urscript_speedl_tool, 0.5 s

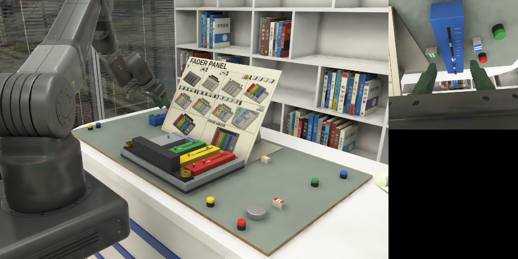R -120 391 1345, 44 82 37, -65 0 76, 56. Base. Camera 465, 0 34 94, 100 1 0

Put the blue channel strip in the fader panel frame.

speedl(in_tool([0.037, 0.001, 0.036, -0.02, 0.01, -0.01]), a=5)
rq_move(126)
set_base([0.000, 0.000, 0.000])
